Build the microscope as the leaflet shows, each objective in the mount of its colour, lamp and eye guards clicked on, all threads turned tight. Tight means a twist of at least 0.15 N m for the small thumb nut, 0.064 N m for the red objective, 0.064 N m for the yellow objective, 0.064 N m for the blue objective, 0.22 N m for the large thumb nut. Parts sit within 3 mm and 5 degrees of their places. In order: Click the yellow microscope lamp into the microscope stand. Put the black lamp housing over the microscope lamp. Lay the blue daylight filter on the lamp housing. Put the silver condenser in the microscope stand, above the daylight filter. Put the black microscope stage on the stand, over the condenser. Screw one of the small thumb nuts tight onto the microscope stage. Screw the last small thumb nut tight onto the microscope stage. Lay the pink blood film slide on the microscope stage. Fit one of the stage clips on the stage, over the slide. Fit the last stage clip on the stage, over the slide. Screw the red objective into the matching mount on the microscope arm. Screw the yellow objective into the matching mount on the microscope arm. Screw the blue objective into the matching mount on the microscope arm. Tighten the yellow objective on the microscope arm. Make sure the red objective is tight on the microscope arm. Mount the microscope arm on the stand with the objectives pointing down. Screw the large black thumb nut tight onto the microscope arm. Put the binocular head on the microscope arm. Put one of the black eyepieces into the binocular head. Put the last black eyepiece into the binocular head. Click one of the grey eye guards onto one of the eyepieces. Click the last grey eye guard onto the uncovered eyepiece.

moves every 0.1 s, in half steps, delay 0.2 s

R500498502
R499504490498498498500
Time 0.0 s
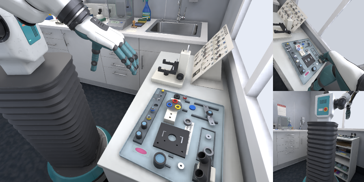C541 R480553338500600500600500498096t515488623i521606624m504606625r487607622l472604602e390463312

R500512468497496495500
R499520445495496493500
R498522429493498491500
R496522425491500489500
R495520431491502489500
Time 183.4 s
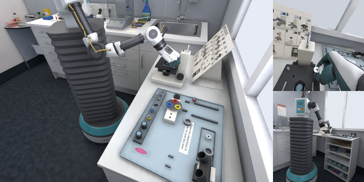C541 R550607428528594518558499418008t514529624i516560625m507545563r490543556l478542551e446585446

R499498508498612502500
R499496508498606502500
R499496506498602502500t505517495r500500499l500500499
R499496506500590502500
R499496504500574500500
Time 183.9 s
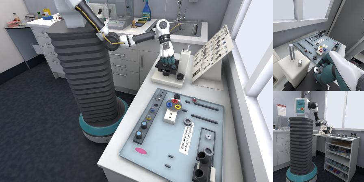C541 R550607429531594488467499406008t513529624i516560625m507545563r490543556l478542551e467575465

R499496504500566500500
R500496502500556500500
R498496502500534502500
hold
hold
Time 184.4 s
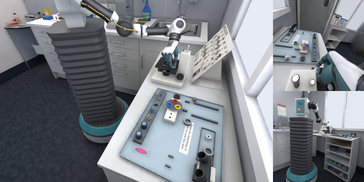C541 R550607429519594472420498440008t514530624i516560625m507545563r490543556l478542551e483557468

R496496499502500498500t505515496i501487496
R496496499503494496500t502507498i500494498
R496496499501472496500t500499500i500501500
R496498499500448498500t500497500i501502500
R494496497500434500500t500497500i501503500
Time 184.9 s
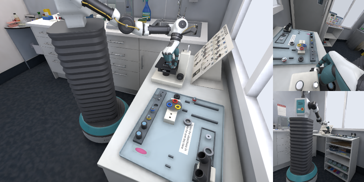C541 R550607429520594473421500439009t514529624i515561625m507545563r490543556l478542550e480561468

R495496495500422500500
R495496495500408500500
R497498495498396500500
R499496496498392500500t500501500i500502500m500499502r500499502l500499501
R501496496500392498500t501500500i499503500m500499506r500498504l500499503
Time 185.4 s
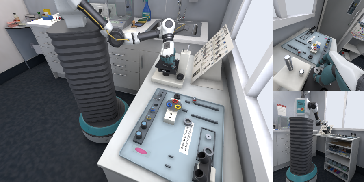C541 R550607428533594492476501403014t514526624i516564625m507545563r490543556l478542550e459581461

R503494496500392498500r500499504
R503494496500392500500m500500506r500500504l501499503
R504496499500394500500m500500502r500500504l502498503
R504496499500398500500m500500502l501498503
R506496501502402500500m500500502l501499503
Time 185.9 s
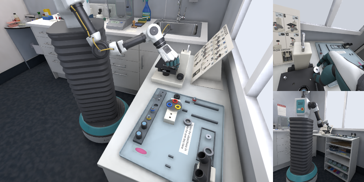C541 R550607428525594521565500424015t515526624i516568625m507543570r490542560l478540554e443584437

R506494501502406500500r500500502
R506494501502410498500i499500500m500500502r500500502l500500502
R506494501502414500500m500500502r500500502
R504494501502442500500m500500502l500500501
R502492502502472498500r500499501l500501501
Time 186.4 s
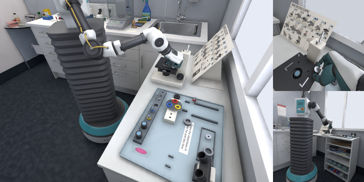C541 R550607428501594533600500497015t515526624i515568625m507543572r490541564l479539558e447572419

hold
Rr500499501
hold
Rt500503500i500496500
hold
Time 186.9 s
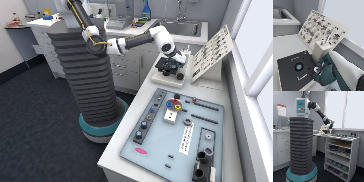C541 R551606429495594533599499517015t515526624i515568625m507543573r490540566l478539559e450570418

Ri500495500
Rt500503500i501495500
Rt500498501i500499500
Rt500504499i501494498r500500499
R498498502t501511497i502488496m500500497r500500497l501500498
Rt502516495i503483494
R496496501500514502500t501515496m500500497r500500497l501501497
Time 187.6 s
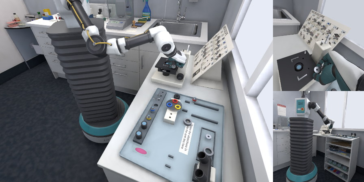C541 R551607428495594534599499517010t515528624i515563625m507543574r490540566l478539559e450570418

R494496501500546502500t501515496m500500497r500500497
R494496501500574500500m500500497l501500498
R492496503500588498500m500500497r500500497l500500498
R492496503500594498500t503515496m500500497l500500498
R494498503500598500500
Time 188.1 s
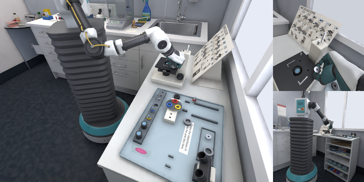C541 R551607428506594533598500482008t514530624i516562625m507543568r490540561l479540555e443576422

R494498503498602500500t504514496m500500497r500501497l500501498
R495498505498606502500
R495498505500612502500
R497498508500620502500t503515495m500501498r500501499l500501498
R497498508498622502500
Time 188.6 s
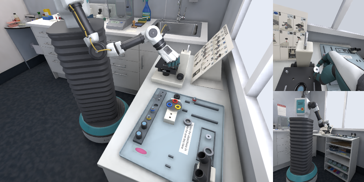C541 R550607428530594517548500412008t515530624i516561625m507543564r490541557l478541553e447585449

R499496508498616502500
R501496508498608502500t504517495i501487496m500501500r500501499
R501496506500592502500
R501496504500576502500
R501496504502570500500
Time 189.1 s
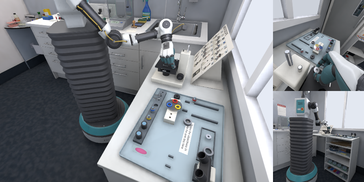C541 R550607429530594484453500412009t514529624i516561625m507545563r490542556l478542551e470572466

R500496502500552500500
hold
hold
Rt505515496r499501500
hold
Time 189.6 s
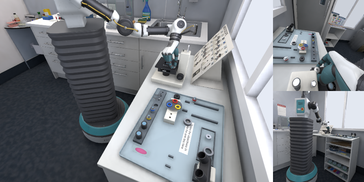C541 R550607429521594472421500439008t514530624i515561625m507545563r490542556l478542551e481560468

Rt504510498i502491497
R496496499t501503499i500498499r501500500
R496496499502490500500t500499500i500502500r501499500
R496498497502466502500t500497500i500504500
R494498497500442502500t500497500
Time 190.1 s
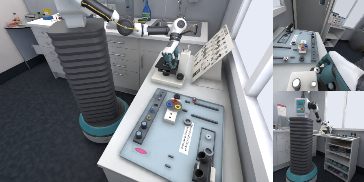C541 R550607429521594473421500438010t514529624i516562625m507545563r490543556l478542551e480561468

R492498497500430500500i500502500
R494496497500416500500
R497496494500400500500
R499496494500388500500
R501496494500382498500t501500500i500502500m500499505r499500503l500498504
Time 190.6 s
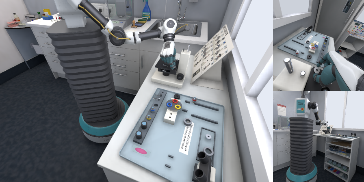C541 R550607429532594489469500405015t514526624i516565625m507545563r491542556l478542551e461579462

R503494496500380498500t501501500
R503494496500386498500r500500503
R504494499500390498500m500500502r500500503l501499502
R504496501500394500500m499500502r500500503l501499504
R506496501500400500500t500499500r500500503
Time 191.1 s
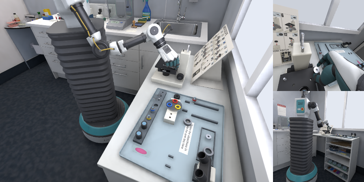C541 R550607428526594521564500423015t514526624i516567625m507544568r490542560l478540554e443584437

R506494501502406500500i499501500m500500502l500500503
R506494501502410500500m500500502r500500502
R506494501502416500500m500500502l500500501
R504494501502438500500m500500502r500500502
Rm500500502r500499501
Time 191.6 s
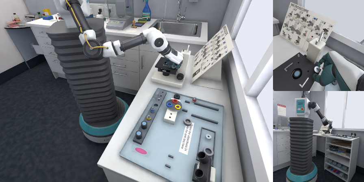C541 R550607428501594533600500497016t514525624i515569625m506544570r490542564l478539559e447572419

Ri500499500m500500502r500499501
R498496502500500500500m500500502r500499501
Rm500500502
R498496502
Rt500504500i500496500
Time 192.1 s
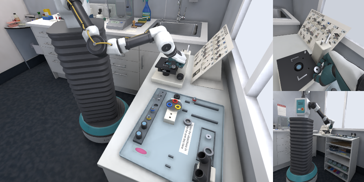C541 R551607428495594533599500517016t514525624i515568625m506543573r490541565l478539559e451570419

hold
Ri500496500
Rt500503500i500496500
Rt501498500i501496500
Rt501501500i501498500
Rt501508498i501492497m500500498r500500499l501500499
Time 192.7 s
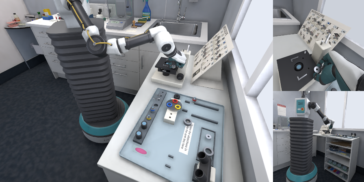C541 R551607428495594533599500516011t515528624i516564626m506544574r490540566l478539559e450570418

Rt501515496i502486495m500500497r500500497l501500497
R495498503500510500500t501516495i502484494m500500497
R495496503500542500500t502516495m500500497r500500497
R494496503500572500500m500500497r500500497l501501498
R492496503500588498500m500500497l501501498
R494496503500594498500m500500497r500500497l500501498
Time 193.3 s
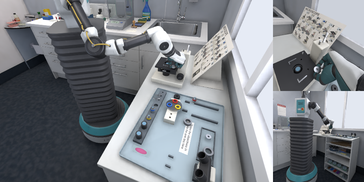C541 R551607428503594534600500491008t514530624i515562625m507544570r490540562l479539556e445573420

R493496505500596500500
R495496505500600500500t503515496m500500497r500501497l500500498
R495496505498606500500
R495496507498614500500m500500497r500501498l500501498
R497498508498622502500
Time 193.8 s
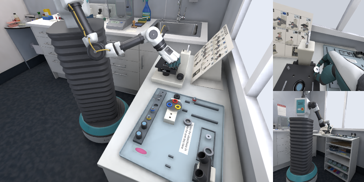C541 R550607428528594520558500419008t514530624i516561624m507544566r490541558l479540553e444585442

R499496508500620502500t503516495i502487496m500501498r499501499
R501496510498618502500
R501496508498608502500
R499496506498592502500r500501499l500501499
R499496504500578500500
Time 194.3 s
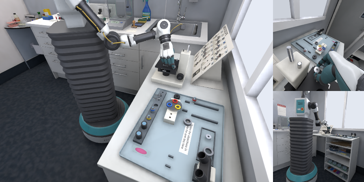C541 R550607429532594487462500407008t513530624i515561625m507545563r490542557l478541552e465576465

R499496504500572500500
R500496502500554502500
R498496502500528502500
hold
Rt505515496
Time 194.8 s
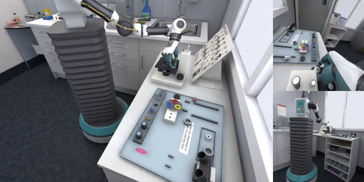C541 R550607429521594473421500438008t513531623i515562625m507545563r490543556l478542551e481559468

R496496499
Rt504509498i501492498
R496496499t501503499i501498499
R496496499500492500500t500499500i500502500
R496496497500468500500t500497500i500504500
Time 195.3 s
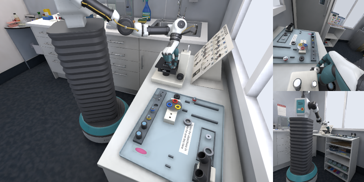C541 R550607429521594473421500439009t513529624i516562625m507545563r490543556l478542551e481559468

R494496497500444500500t500498500
R492498497500430500500
R494496497500418500500
R497496495500402500500
R499496494500390498500
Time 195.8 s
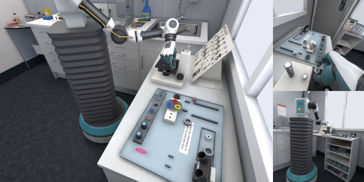C541 R550607428530594486458500409015t513526624i516566625m507545563r490543556l478542551e466575465

R499496494500382498500
R501496494498378498500
R503494496498382498500
R504494499500390498500i500501500m500499505r500498503l500499501
R506494501502396500500t501500500m500499506r500497503l501497503
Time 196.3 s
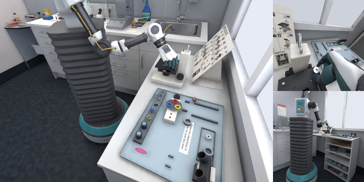C541 R550607428528594518554499416015t513526624i516566625m507545563r490543556l478542551e445585444

R506496501502400500500i499502500m500500506r500498506l501498506
R506496501502406500500m499500505l501498505
R506496501502408500500m499500505r500500503l500500502
R506494501502414500500m500499504r500500502l500500502
R504494501502436498500m500500502r500500502l500500502
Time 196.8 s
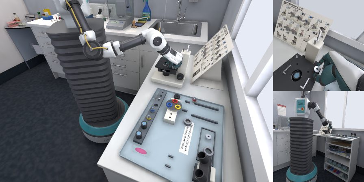C541 R550607428504594533599500488015t514526624i515568625m506544572r490540562l479539556e444574420

R502492502502468498500m500500501r500500502
Rt501499500r500500502l500500502
Rr500500502
R498496502500500500500
hold
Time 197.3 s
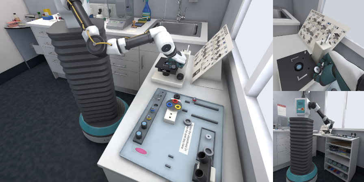C541 R551607428495594534599500517016t515526624i515568625m506543574r490540565l478539559e450570418

Rl501500500
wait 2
R498496502t500503500i500496500
hold
Ri500496500
Rt500503500i501496500
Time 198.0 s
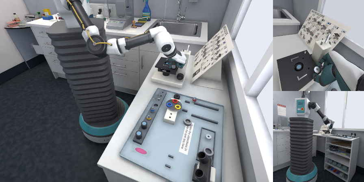C541 R551607428495594534599500517014t515527624i515567625m506543574r490540566l479539559e450570418

Ri501496500
Rt500499500i500501500
Rt500505499i500494498r500500499
Rt501512497i501488496m500500497r500500497l500500497
Rt501516496i502484495
Rm500500497r500500497
R496496501500522500500t501510497i502489497m500500497r500500497l501501498
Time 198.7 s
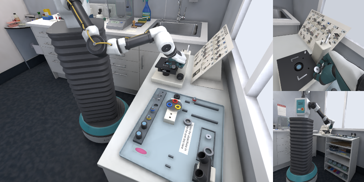C541 R551607428495594534599500517009t515530624i515563625m506543572r490540564l479539557e450569418

R494496501500556500500t501505499i501494499m500500497l501501498
R494496503500580500500t501507498i501493498m500500497r500500497l501501498
R493496505500590500500t501509498i501492498m500500497r500500497l500500498
R493496505498596500500t502510497i501490497m500500497l500500498
R495498505498598500500t503513497i502488496m500500497r500501498l500500498
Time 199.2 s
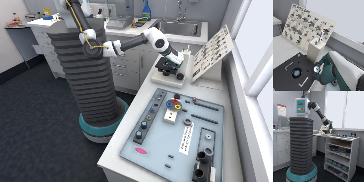C541 R550607428511594533595500469008t514530624i516562625m506544567r490540560l479540554e442577423

R495498505498604500500t503514496i502486495m500500497r500501498l500501498
R495498505500608500500t503515496i502485495m500501498
R497498508500616500500t504516495i502486495r499501499
R497498508498622502500t504517495i502486495m500501499l500501499
R499496508498620502500r500501499
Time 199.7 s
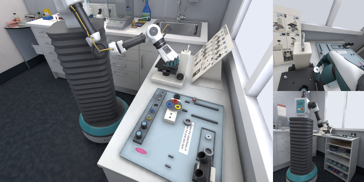C541 R550607428533594512532501405008t514530624i516561625m507544563r490541557l479541552e448585451

R501496508498616502500
R501496506500600502500
R501496506500582502500r499502499
R501496504500574502500
R501496504500568502500
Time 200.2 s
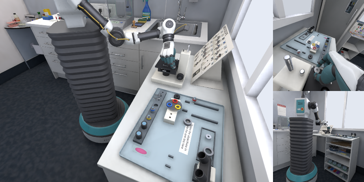C541 R550607429529594481445501417008t513530624i516561625m507545563r490542556l478542551e471571466

R500496502500544502500
R498496502500520500500t506517495
hold
hold
R496496499502498502500t505513496i502489496
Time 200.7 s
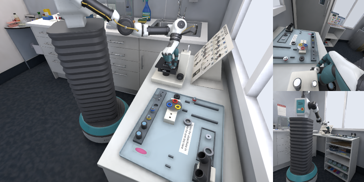C541 R550607429521594473421500439008t514530624i515561625m507545563r489543555l478542551e481560468

R496496497502492502500t502505499i501496499
R496496497500470500500t499499500i500501500
R495496495500446500500t499497500i500503500
R495496495500430500500i500503500
R495496495500418500500
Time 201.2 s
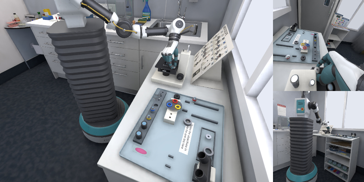C541 R550607429526594478434500425012t514528624i515563625m507545563r489543555l478542551e475567467

R495498495500404500500
R497498495498392500500
R499496494498384498500
R501496494500380498500
R503494496500382500500
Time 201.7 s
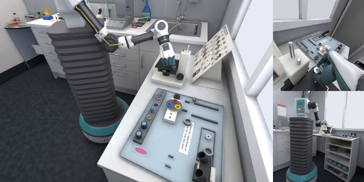C541 R550607428533594505514500401014t514526624i516565625m507545563r489543555l478542551e452584456

R504494499500386500500
R506494501500396498500t501500500i500501500m500499505r500498504l500498503
R506496501502400498500i499502500m500499506l500499503
R506496501502404500500t501499500m500500507r500498507l501498505
R506494501502408500500m500500503r500500504l501499502
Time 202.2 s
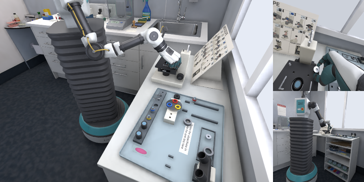C541 R550607428516594529589499455014t514526624i515566625m507544567r490541558l478541553e441580428

R506494501502414500500i500501500m500500502r500500502l500500502
R504494501502432500500m500500502r500500502l501499503
R502494500502464498500
Rm499500502r500500502l501499503
R498496502m499500502r500500502
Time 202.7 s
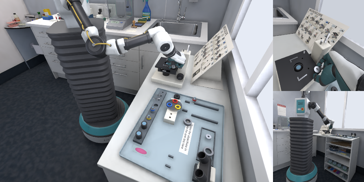C541 R551607428495594533599499516016t514526624i515568625m507544571r490541564l479539558e450570418

Rm500500502
Rt501504500i500497500m500500502r500499501
hold
R499494504i500496500
Rt500500501i500496500
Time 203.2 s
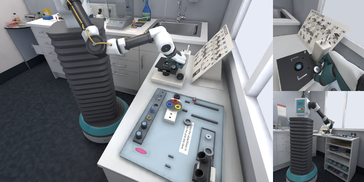C541 R551607428495594534599499516012t515528624i515567625m506543574r490540566l479539559e450570418

R497496504500506502500t500498500i500496500
R496498501500534502500i500496500
R494498501500566500500t500502500i500499500
R492496503500586498500t501509498i501494498m500500499r500500499
R491496505500592498500t502515496i502489496m500500497r500500497l500500498
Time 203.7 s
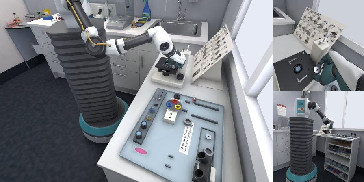C541 R551607428502594534600500494012t515527624i515563625m506543574r490540566l479539559e446573419

R493496505500596500500t502517495i503485495l501500497
R493496505498600500500i502485495m500500497r500500497
R495496505498606500500m500500497r500500497l501501497
R495496507498612502500m500500497
R495496507500618502500m500500497r500500497l500500498
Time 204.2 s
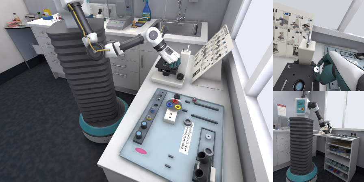C541 R550607428528594521561500421007t514531624i516561625m506544570r490540562l479539556e444585441

R497496508500622502500m500500497r500501497l500500498
R499496508498618502500
R499496508498610502500t503516495m500500497r500501498l500501498
R499496508498594502500
R499496506500580502500
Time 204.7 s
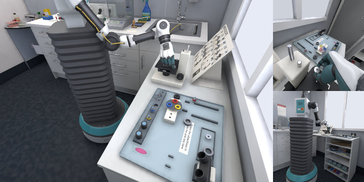C541 R550607429532594488465500406008t514530624i516561625m506544566r490541558l479540553e464577464

R501496504502572500500m500501498r500501499l500501499
R499494504500558500500
R498494502500532500500
Rr500501499l500501499
hold
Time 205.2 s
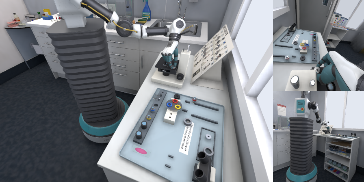C541 R550607429521594473421500438008t514531624i515561625m506545563r490542557l478541551e481560468

hold
R496496499t502509498i501492498
R496498499500494500500t500501500i500499500
R496498497500470500500t500498500i500502500
R494498497500446500500t500497500i500504500
R492498497500432500500
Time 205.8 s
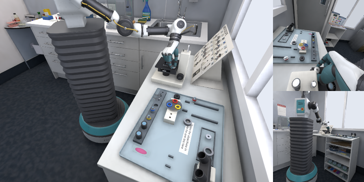C541 R550607429523594475426500432010t513529624i515563625m506545563r490542556l478542551e478563467

R494498497500420500500i500502500
R497496495500404500500
R497496494498390500500
R499496494498382500500
R501496496498380500500
